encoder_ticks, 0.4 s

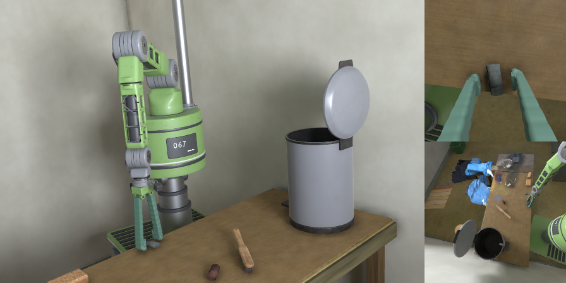R joints 39 66 110 2 4 113, 430 -288 25, 0 0 -100, 45 -89 0, 71. Torso joints 136. Camera 1887 -822 739, -84 48 -23, 51 85 -8
2489,2800,3303,2072,2089,3330,71,136

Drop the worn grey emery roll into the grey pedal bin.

2489,2801,3304,2073,2085,3328,31,136
